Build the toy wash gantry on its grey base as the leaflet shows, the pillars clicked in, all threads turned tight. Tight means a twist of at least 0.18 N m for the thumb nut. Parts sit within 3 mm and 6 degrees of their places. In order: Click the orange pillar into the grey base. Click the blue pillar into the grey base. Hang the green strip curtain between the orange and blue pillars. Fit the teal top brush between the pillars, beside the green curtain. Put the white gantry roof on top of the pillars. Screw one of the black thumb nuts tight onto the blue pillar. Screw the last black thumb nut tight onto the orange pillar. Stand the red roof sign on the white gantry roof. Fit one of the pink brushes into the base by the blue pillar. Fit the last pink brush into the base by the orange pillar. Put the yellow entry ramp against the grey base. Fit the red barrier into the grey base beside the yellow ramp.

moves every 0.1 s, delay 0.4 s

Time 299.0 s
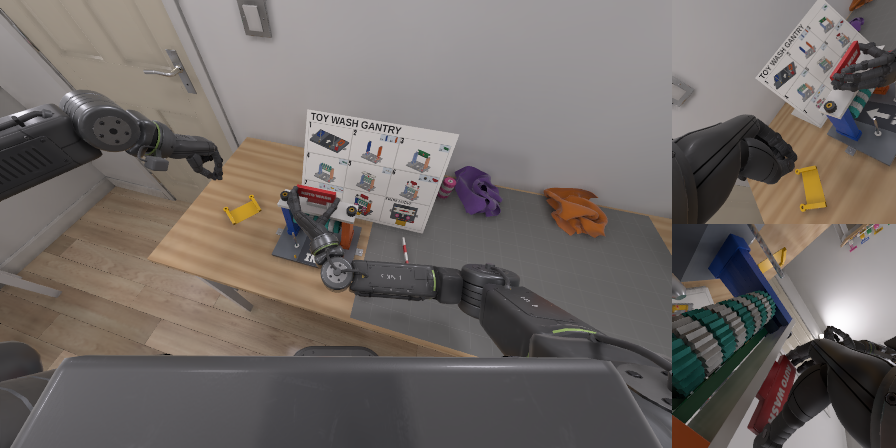C556 R486606340522477595403501523081t509485601i517592603m503592605r490587602l476585588e573607283 L429591343499600499443499418000t513463603i520457605m505458605r492465551l482466546e376544262 E500556

hold
R501499499
R501500499t497512503
R502502499
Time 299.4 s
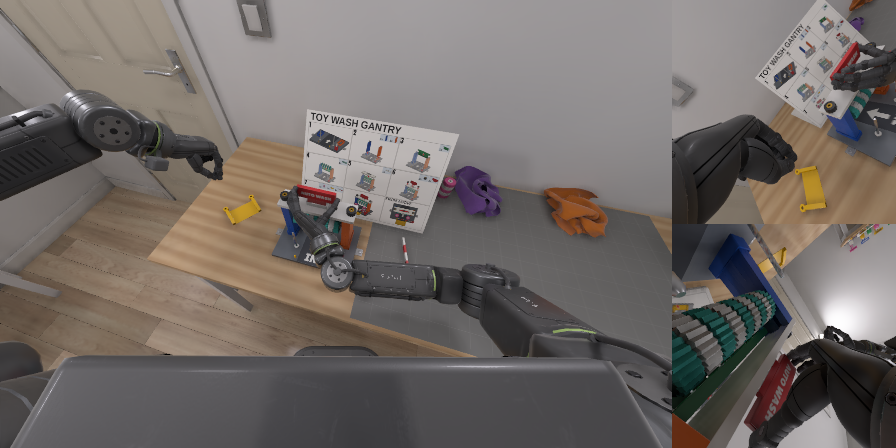C556 R486606340522477595403501523081t515485601i517593603m503592604r490587602l476585588e573607282 L429591343499600499443499418000t513463603i520457605m505458605r492465551l482466546e375544262 E500556

R502505499
R502506499500499500500
R502506499
R502504499
hold
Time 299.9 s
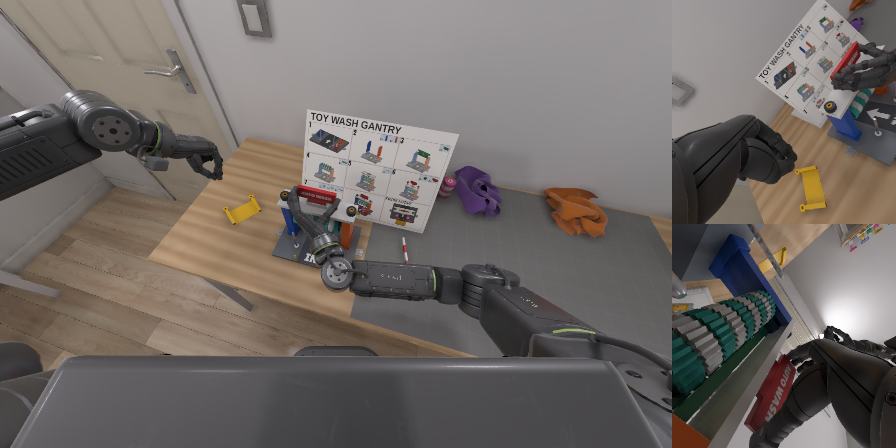C556 R487606340522477595403501523081t513484601i517592603m503592604r490587602l476585588e573608282 L429591343499600499443499418000t513463603i520457605m505458605r492465551l482466546e376544262 E500556

hold
hold
Rt498512502i501485504
Rt499505501i500494502m500496500
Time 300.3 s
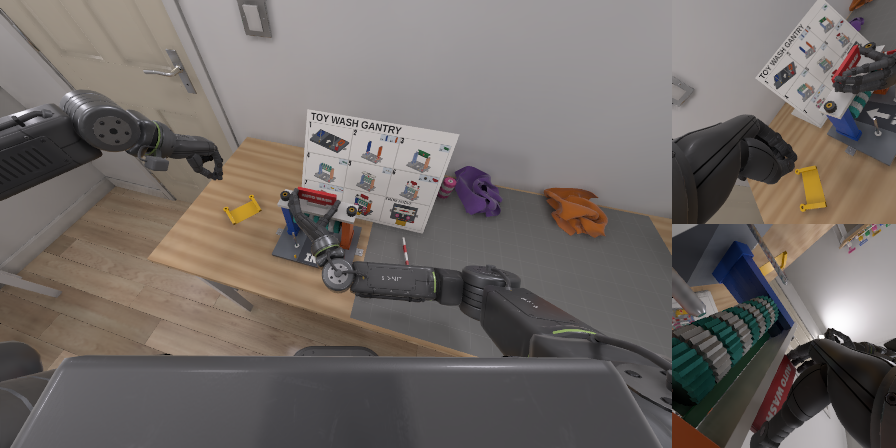C556 R487608340521477595402501522081t513484601i517592603m503592604r490587602l476585588e573608282 L430591343499600499443499418000t513463603i520457605m505458605r492465551l482466546e376544262 E500556

Rt500499500i499500500m500501500
Rt500498499i499500499r500501500
Rt500498498i500501499m500501499r500502500l500502499
Rt500498499i500501499m500501499r500503500
Rt500496498i500503498m500503497r500505499l500504498
